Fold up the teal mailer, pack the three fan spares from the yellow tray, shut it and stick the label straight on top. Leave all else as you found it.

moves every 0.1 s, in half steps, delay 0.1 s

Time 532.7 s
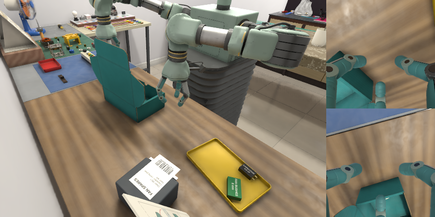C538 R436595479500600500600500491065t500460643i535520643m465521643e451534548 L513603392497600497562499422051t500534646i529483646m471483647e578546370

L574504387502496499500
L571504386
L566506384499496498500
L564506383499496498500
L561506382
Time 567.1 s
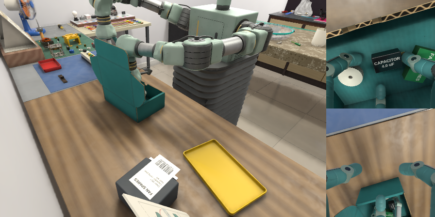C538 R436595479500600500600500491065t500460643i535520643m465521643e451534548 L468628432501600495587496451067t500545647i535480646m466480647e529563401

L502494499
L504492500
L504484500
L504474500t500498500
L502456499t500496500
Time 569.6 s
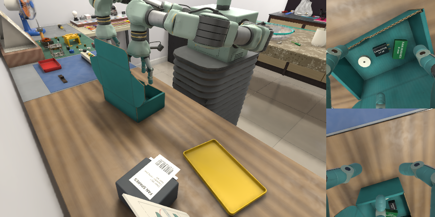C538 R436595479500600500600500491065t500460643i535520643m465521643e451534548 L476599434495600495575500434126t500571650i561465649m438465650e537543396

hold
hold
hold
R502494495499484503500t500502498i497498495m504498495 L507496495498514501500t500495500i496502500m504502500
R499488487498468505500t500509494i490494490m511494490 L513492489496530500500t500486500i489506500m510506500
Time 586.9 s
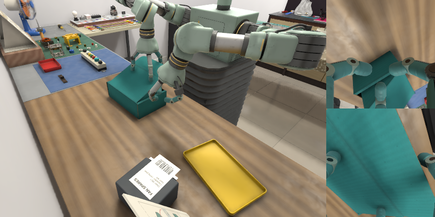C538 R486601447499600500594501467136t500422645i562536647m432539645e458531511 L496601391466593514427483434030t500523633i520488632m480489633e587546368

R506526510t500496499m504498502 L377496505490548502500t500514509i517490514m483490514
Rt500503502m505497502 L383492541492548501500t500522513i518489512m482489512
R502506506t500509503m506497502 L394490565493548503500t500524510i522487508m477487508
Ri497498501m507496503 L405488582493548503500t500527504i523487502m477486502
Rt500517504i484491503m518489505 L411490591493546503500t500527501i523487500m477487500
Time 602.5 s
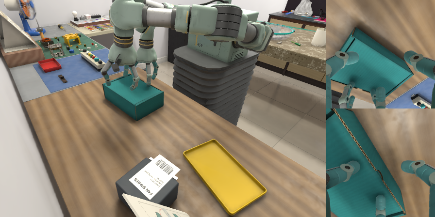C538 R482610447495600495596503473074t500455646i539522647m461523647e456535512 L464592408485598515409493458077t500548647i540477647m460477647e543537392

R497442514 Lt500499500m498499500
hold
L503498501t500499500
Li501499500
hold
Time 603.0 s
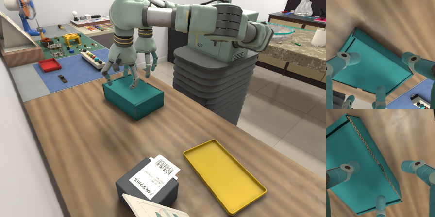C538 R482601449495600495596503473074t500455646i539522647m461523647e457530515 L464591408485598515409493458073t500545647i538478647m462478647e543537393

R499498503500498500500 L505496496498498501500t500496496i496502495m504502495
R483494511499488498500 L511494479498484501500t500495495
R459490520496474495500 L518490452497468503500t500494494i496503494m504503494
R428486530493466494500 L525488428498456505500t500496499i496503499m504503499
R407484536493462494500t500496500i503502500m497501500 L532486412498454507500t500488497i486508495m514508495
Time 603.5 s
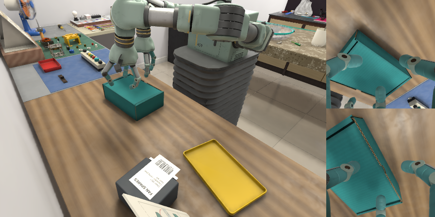C538 R479600450497600494598502479074t500455646i539522647m461523647e456530518 L465591404483598513413492451063t500540642i534480641m466480641e545536391

R396482543493462494500t500488500i510506500m490505500 L536484406498452507500t500498499i498501499m502501499
R393482544493460494500t500486500i512507500m488507500 L539484403498452507500t500495498i493504497m507504497
R391482545491460495500 L539482403498452505500t500505499i507496500m493496500
R391482545491460495500i505503500m495503500 L542484404498454505500
R391482545491462495500 L542484404498454505500t500505500i506496501m494496501
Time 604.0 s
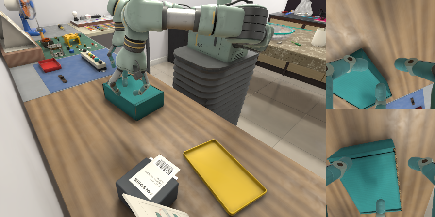C538 R457597458505599489600496508099t500442646i550529647m450529647e451533535 L471588384475597505436487424046t500533639i527485638m473485638e557536382

R395482543493462494500 L542484404498452507500
R409484538493460494500 L543482402497452508500t500500499
R430486530494462496500 L543482402497452508500t500499499
R460492518495472498500 L546484403498452505500t500500501
R482494509 L546484405498452505500t500501501
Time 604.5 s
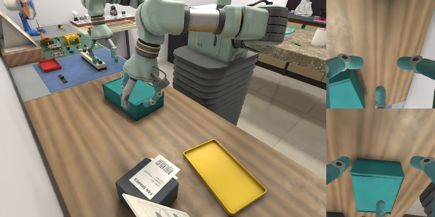C538 R436594467514598486593493537103t500440646i552530647m449530647e450536543 L480585362471595493468483407058t500537638i532481639m468481639e567535377

L549484406498452505500
L549484406496452506500
L551484405498452507500
L548484408498452507500
L546484415498452507500
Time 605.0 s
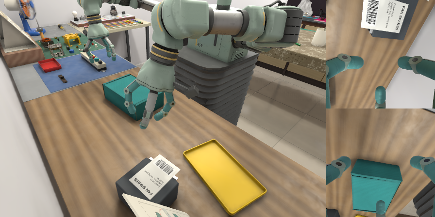C538 R433593468515598485590493543103t500440646i552530647m449530647e450536543 L490582340471594481504482402059t500538639i532481639m468481639e573535375

L541486428496456506500
L527490455497470503500
R503498501
hold
hold
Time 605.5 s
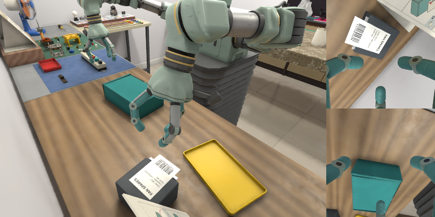C538 R433593468515598485590493543103t500440646i552530647m449530647e450536543 L497580326474593473531481407059t500538639i532481639m468481639e575535374

hold
hold
hold
L502496506
hold
hold
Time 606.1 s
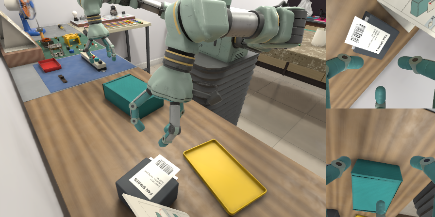C538 R433593468515598485590493543103t500440646i552530647m449530647e450536543 L497580326474593473531481407059t500538639i532481639m468481639e575535374

L503496501500498500500
hold
hold
L507516506
L510538509
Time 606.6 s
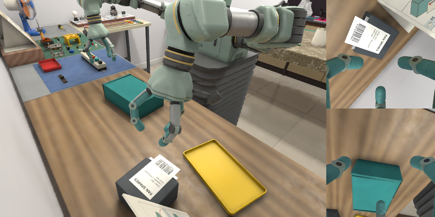C538 R433593468515598485590493543103t500440646i552530647m449530647e450536543 L497580326475593472532481407059t500538639i532481639m468481639e575535374

L516564513
L518580512
L521590515500502500500e527540481
L520590514
L516586513
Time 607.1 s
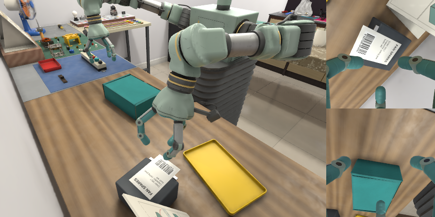C538 R433593468515598485590493543103t500440646i552530647m449530647e450536543 L500595328475593472531481407059t500538639i532481639m468481639e580541370

L510580509
L503572503
L500560500
L497538497
L497520497t500498498i497502495m503502495
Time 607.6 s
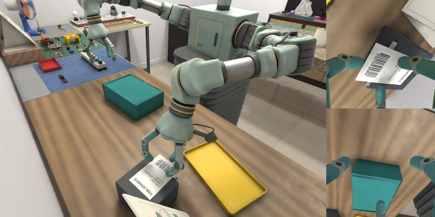C538 R433593468515598485590493543103t500440646i552530647m449530647e450536543 L501612329474593473531481407059t500538639i532481639m468481639e583549368

L494508496t500495494i496502494m504502494
L495504498i496502494m504502494
L497502497i496502497m504502497
L497500499i496503499m504503499
Lt500499499i496503500m504503500
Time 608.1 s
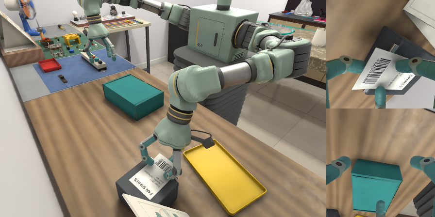C538 R433593468515598485590493543103t500440646i552530647m449530647e450536543 L500615328474593473531481407047t500533633i527484633m473484633e581552368

Lt500497499i496503500m504503500
Lt500496499i496502500m504502500
L503494503t500496500i496502500m504502500
Li496502500m504502500
L503492503t500494500i496502500m504502500
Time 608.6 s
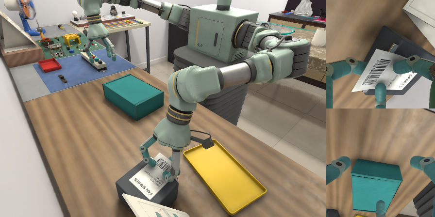C538 R433593468515598485590493543103t500440646i552530647m449530647e450536543 L500615328474593473531481407035t500528632i521488633m479488633e581552368

Li496502500m504502500
L501492502t500495500i496503500m504502500
L500492500t500496500i496503500m504502500
Lt500496500i496503500m504503500
L500492500t500496500i495502500m504503500
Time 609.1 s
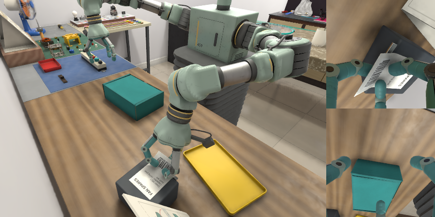C538 R433593468515598485590493543103t500440646i552530647m449530647e450536543 L500614328474593473531481407021t500521633i515492633m485491633e581551368

L500494500t500496500i495502500m504503500
L500492500t500496500i495502500m505502500
L500494500t500495500i495503500m505502500
L500492500t500495500i495503500m505502500
L500494500t500495500i495503500m505503500
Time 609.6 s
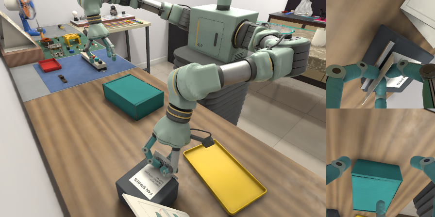C538 R433593468515598485590493543103t500440646i552530647m449530647e450536543 L499613327474593473531481407007t500514633i508495633m490495633e581551368

Lt500495500i499500499m506503499
L500496500t500499499i498501498m503501498
L495490493t500498498i494504495m506502495
L489480487t500497497i490505493m507503493
L480462478i491505493m507503494
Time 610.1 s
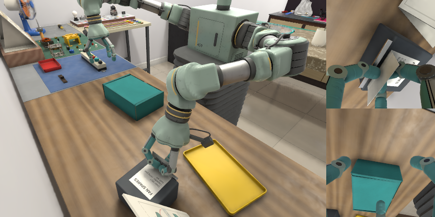C538 R433593468515598485590493543103t500440646i552530647m449530647e450536543 L498612326475593473531481407002t500510632i508496633m493497633e580551368

L471446469t500497497m507503494
L464434463i492504495m507502495
L464424463
L471420470
L480426482
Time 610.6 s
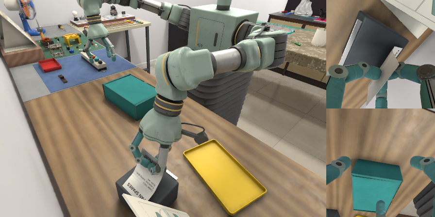C538 R433594468515598485590493543103t500440646i552530647m449530647e450536543 L492600319474593473531481407001t500510631i507497632m493498632e568548373

L487432488
L493448492
L497468497
hold
hold
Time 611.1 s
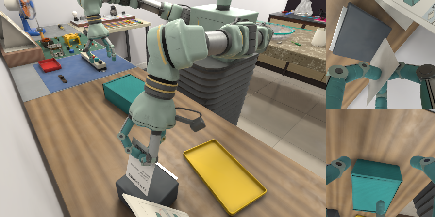C538 R433593468515598485590493543103t500440646i552530647m449530647e450536543 L488588316474593473531481407001t500510631i507497632m493498632e552545382

hold
hold
hold
L509480524
L512462541
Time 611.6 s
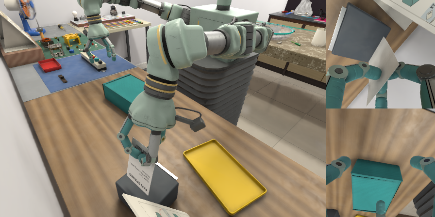C538 R433593468515598485590493543103t500440646i552530647m449530647e450536543 L488588315474593473531481407001t500510631i507497632m493498632e551546383

L511452560
L498468587
L481486611
L469500628502502499500
L466506632
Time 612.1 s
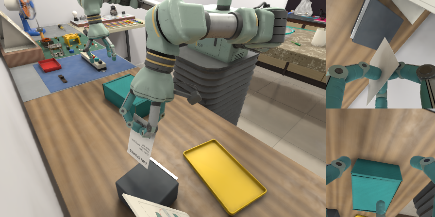C538 R433593468515598485590493543103t500440646i552530647m449530647e450536543 L487582331474593472531481407001t500510631i507497632m493498632e566536377

L466506632
L465506630
L467504629502502499500
L465506630
L466506627
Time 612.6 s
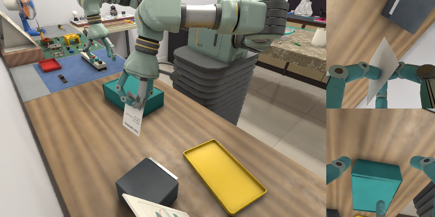C538 R433593468515598485590493543103t500440646i552530647m449530647e450536543 L479584360475593473530481407001t500510631i507497632m493498632e566532379

L466506627502500499500
L466506627
R506504498 L466506627502500499500
R514528486 L466506627502502499500
R527556475 L466506627e437490553
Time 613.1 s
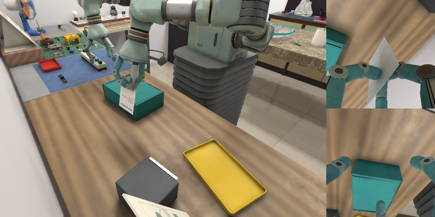C538 R433594468515598485590493543103t500440646i552530647m449530647e450536543 L471586387475593474530482406001t500510631i507497632m493498632e556529386

R537580462 L466506627
R539586461500498500500e490540463 L466506627502500499500
R530572471e492534469 L468506626
R518552486 L469504619
R509534496 L475504600502502499500
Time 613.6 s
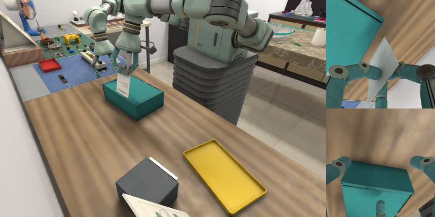C538 R439610461515598486590493543103t500440646i552530647m449530647e448543538 L463588415476594475530482406001t500510631i507497632m493498632e543527398

R504526500 L482502576
L493500542
hold
L503498501
hold
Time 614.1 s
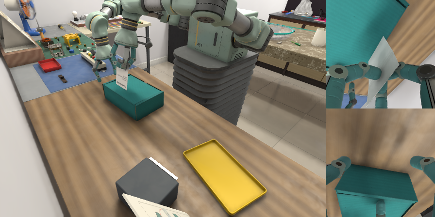C538 R440614461515598485590493543104t500440646i552530647m448531646e448546537 L460588428476594475529483406001t500510631i507497632m493498632e536527407

R504502499m500499500
L502498499
hold
L503498497
hold
Rm499498501 L502498495
L503498497
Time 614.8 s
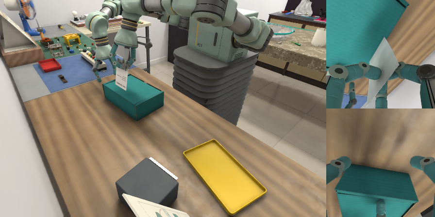C538 R440614460516598485590492543103t500440646i552530647m449531646e447547537 L460588427476594476529483406001t500510631i507497632m493498632e536527407

hold
hold
hold
Rm499498501 L500498500
L496500501500502500500
L496508501
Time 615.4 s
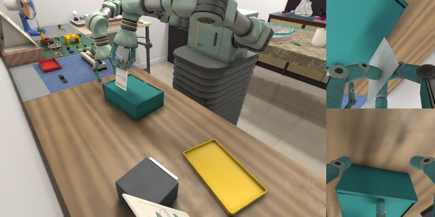C538 R440614460516598485590492544103t500440646i552530647m449530647e447547537 L460589427476594476529483406001t500510631i507497632m493498632e536527407

L499516503
L505526502
Rm498498500 L511530506
L525534520
Rm498497500 L537536533
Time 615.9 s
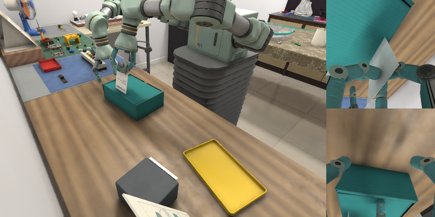C538 R440614460516598484590492544103t500440646i552530647m448530647e447547537 L460593428476594476528483405001t500510631i507497632m493498632e534529406

L541542538504500499500
L536542531507500495500
L526540522511500489500
L518536514512500487500
Rm501499501 L512524508511500489500
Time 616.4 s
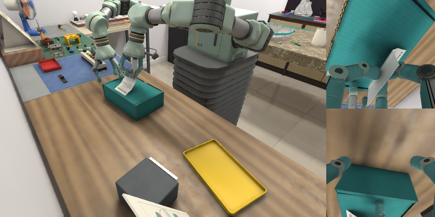C538 R440614460516598485590492544104t500440646i552530647m447529646e447547537 L467603435479596479527485405001t500510631i507497633m493498632e534533404

hold
hold
hold
Rm502499501
Rm502499500 L502500499
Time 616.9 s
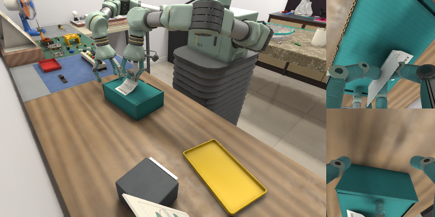C538 R440614460516598485590492543104t500440646i552530647m447529647e447547537 L468605435483597483527488404001t500510631i507497633m493498632e533536404

L503510501504500494500
L506520504511500489500
Rm503499501 L506524504516500485500
L507520506516500485500
L505514502514500486500
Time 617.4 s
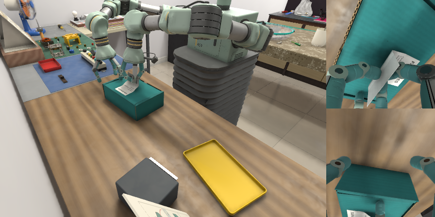C538 R440614460516598485590492543104t500440646i552530647m447530647e447547537 L468609436489599489526492404001t500510631i507497633m493498632e532539403

L505510502511500489500t500498499i494503496m505501497
Rm503499500 Lt500499500i498501499m502501499
Lt500501500i501500500m499500500
Rm504499500 Lt500502500i502499500m498499500
Lt500504500i503498500m497498500
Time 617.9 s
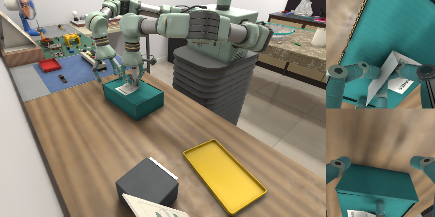C538 R440614460516598484590492543104t500440646i552530647m447530646e447547537 L469611437495600495526496403002t500511631i508496633m492498632e531542403

Lt500505500i504498500m496497500
Lt500512500i513492499m488492500
Lt500518503i522487499m482488501
Lt500519507i527484503m481488505
Rm505499501 Lt500512505i523486504
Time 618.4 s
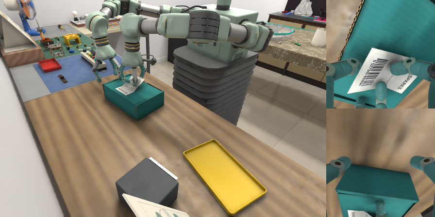C538 R440614460516598485590492543104t500440646i552530647m448531646e447547537 L469611437495600495526496403037t500528634i524487632m478488633e531542403

Li517490503
Rm505496501 Li510494502m498498501
Rm505495501 Li505498502
Rm505494501 L505496502i502500502
L508496503i494504501
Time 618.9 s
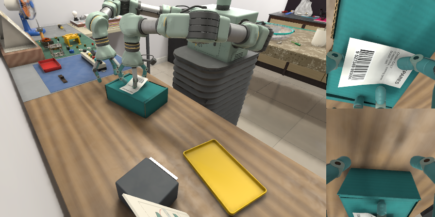C538 R440614460516598485590492544105t500440646i552530647m447533646e447547537 L469611437495600495526496403065t500536638i542475637m469482637e531542403

Rm506493501 L511494506i490506500
L514494509i490506499
Rm506493501 L519492516
L523492519
Rm506493501 L523492521
